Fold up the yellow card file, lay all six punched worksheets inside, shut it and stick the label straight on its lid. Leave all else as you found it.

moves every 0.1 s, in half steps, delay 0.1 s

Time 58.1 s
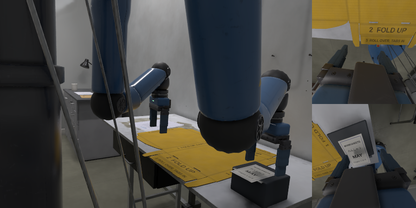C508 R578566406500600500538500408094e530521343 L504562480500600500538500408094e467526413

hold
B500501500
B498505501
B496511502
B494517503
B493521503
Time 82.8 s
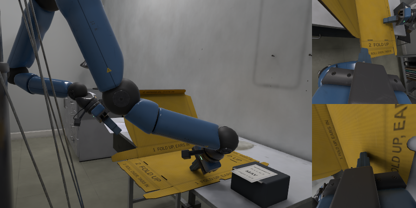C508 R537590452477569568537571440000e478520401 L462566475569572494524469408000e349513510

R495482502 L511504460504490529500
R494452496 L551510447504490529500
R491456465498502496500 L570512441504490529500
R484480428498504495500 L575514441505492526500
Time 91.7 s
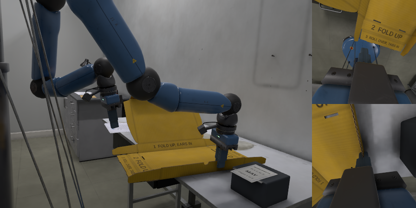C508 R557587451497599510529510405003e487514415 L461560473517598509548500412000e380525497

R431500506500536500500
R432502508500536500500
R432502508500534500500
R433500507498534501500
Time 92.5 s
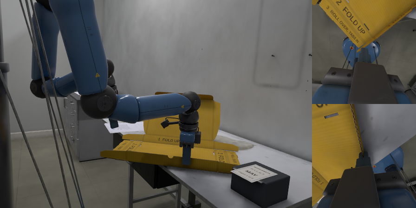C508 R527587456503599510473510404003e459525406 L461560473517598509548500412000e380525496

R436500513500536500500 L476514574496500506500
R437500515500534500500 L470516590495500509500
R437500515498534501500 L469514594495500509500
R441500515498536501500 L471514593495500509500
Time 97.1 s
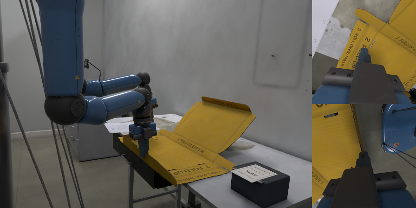C508 R492587466509599506413510452002e444526395 L501572549524596512576489436000e418522505

L590510570502474479500
L589512568503474477500
L579520561502474479500
L548548540501482487500
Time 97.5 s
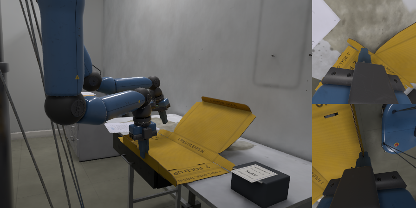C508 R492587466509599506413510452002e444526395 L520575565536591519585476453000e432514514

L516572517499490494500
L480560504496486500500
L455528498489478505500
L443502479484472507500
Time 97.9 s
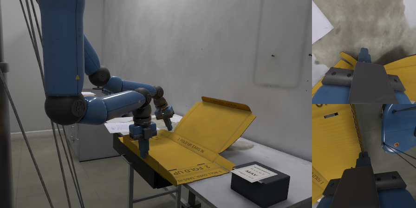C508 R492587466509599506413510452002e444526395 L521587569536591521589473465000e433513516

L445484459482468508500
L453486433480468509500
L469492413480468509500
L490496413480468509500
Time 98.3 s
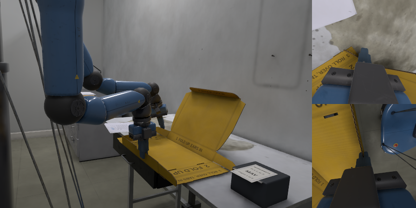C508 R491587466509599505413510452003e444526395 L511583559527595516596474491000e425518509

L506498419482468508500
L514506428483466505500
L521514438481466502500
L531520447481468502500
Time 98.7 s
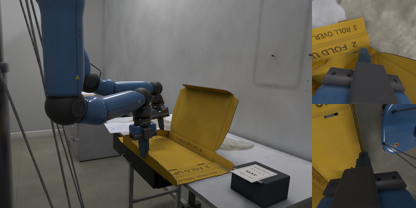C508 R492587466509599506413510452002e444526395 L512583542520598509596479519000e428518506

L541524454481468502500
L547522464483470501500
L550516474485474500500
L533506486491486500500
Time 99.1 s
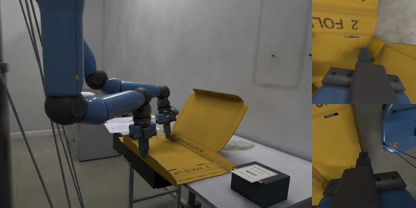C508 R492587466509599506413510453002e444526395 L521589533517599500589484544000e439512507

L507496495495496498500
L480476494486500493500
L461454491474502490500
L458450490467504488500
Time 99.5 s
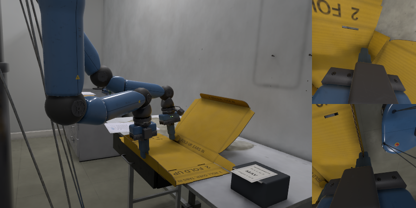C508 R492587466509599506412511453003e444526395 L521585531520598491586486549000e434515508

L466456491466504487517
L474464490466502487500
L480470489466504487536
L484472488466504487500
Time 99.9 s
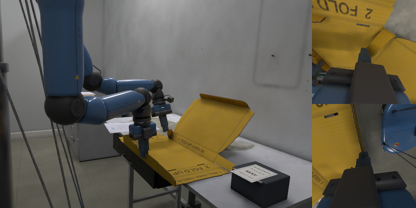C508 R492587466509599505412510453002e444526395 L514576529529590466586491550000e427518511

L484474489466502487540
L486476489466502487538
L487478490467504488540
L490480491467504488528
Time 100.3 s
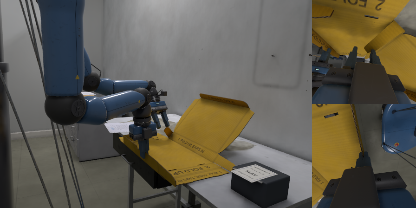C508 R492587466509599505412510453002e444526395 L511571526537574444587495550054e424518514

L492480492466502487533
L492480491466502487500
L492482492468504488500
L494488496480502494500
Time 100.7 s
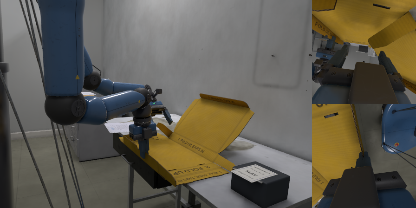C508 R492587466509599506413510453002e444526395 L509566524542554427587499549094e425516518

hold
hold
hold
L506532499
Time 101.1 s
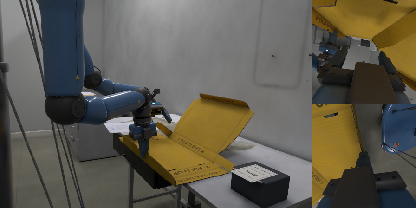C508 R492587466509599506413510453002e444526395 L509565524542548423588500548094e425516519

L508562499500502500500
L499564494
L485554491
L472542486
